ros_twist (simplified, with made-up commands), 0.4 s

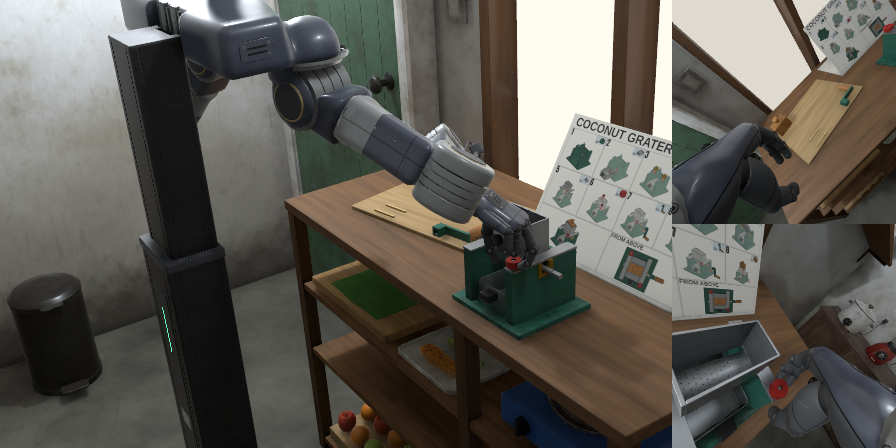R 379 -324 148, 1 0 -100, 52 -85 1, 36, tips 16 23 124, 25 74 126, 7 74 126, -10 40 66, -22 39 60. L 305 334 306, 0 0 -100, -98 20 0, 33, tips 15 -23 124, 23 -71 126, 7 -71 126, -10 -41 66, -21 -39 60. Base. Camera -479 -1396 870, 40 82 -42, 87 -48 -10

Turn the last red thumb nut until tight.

right_twist: {linear: {x: 0.098, y: -0.006, z: 0.002}, angular: {x: 0.00, y: -0.01, z: 0.00}}
right_gripper: {position: 0.033}
right_thumb: {thumb_x: 0.000, thumb_y: 0.000, thumb_z: 0.000}
right_index: {index_x: 0.000, index_y: 0.000, index_z: 0.000}
right_middle: {middle_x: 0.000, middle_y: 0.000, middle_z: 0.000}
right_ring: {ring_x: 0.000, ring_y: 0.000, ring_z: 0.000}
right_little: {little_x: 0.000, little_y: 0.000, little_z: 0.000}
left_twist: {linear: {x: -0.006, y: -0.004, z: 0.003}, angular: {x: 0.00, y: -0.01, z: 0.00}}
left_gripper: {position: 0.033}
left_thumb: {thumb_x: 0.000, thumb_y: 0.000, thumb_z: 0.000}
left_index: {index_x: 0.000, index_y: 0.000, index_z: 0.000}
left_middle: {middle_x: 0.000, middle_y: 0.000, middle_z: 0.000}
left_ring: {ring_x: 0.000, ring_y: 0.000, ring_z: 0.000}
left_little: {little_x: 0.000, little_y: 0.000, little_z: 0.000}
cmd_vel: {linear: {x: -0.002, y: 0.000}, angular: {z: -0.004}}
